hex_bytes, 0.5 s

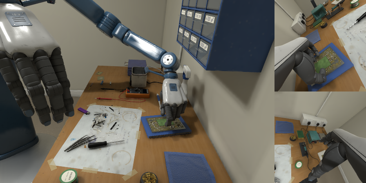R -198 206 358, 0 100 0, 72 0 -70, 136, tips 21 -15 175, 30 148 177, 6 149 178, -18 150 173, -40 147 146. L 153 502 686, -4 100 -1, -10 0 99, 35, tips 21 -28 161, 21 -108 164, 9 -62 105, -14 -57 94, -30 -55 84. Camera 538, 2 46 89, 100 -4 0

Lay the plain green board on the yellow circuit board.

8037FB7FD800800800000800800800800800800800800800800800800800800800C1A8306AA800800800C0280080080080282B7E4800800800800800800800800800
